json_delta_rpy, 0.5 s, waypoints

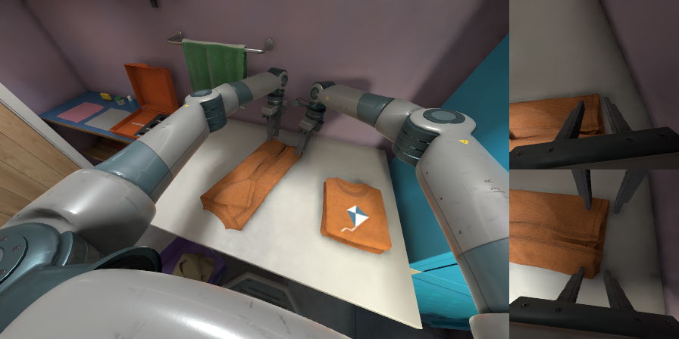R 735 -3 24, -10 8 -99, 93 -35 -12, 47. L 784 141 28, -11 -5 -99, 93 -35 -8, 47. Base. Head 18 50. Camera 131 24 566, 61 20 -77, 31 -95 0

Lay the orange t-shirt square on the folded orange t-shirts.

{"right": {"position": {"x": -0.9, "y": 1.0, "z": -5.9}, "rotation": {"roll": -0.1, "pitch": 0.1, "yaw": 0.0}}, "left": {"position": {"x": 2.1, "y": -1.6, "z": -10.0}, "rotation": {"roll": 0.8, "pitch": 1.2, "yaw": 0.0}}}
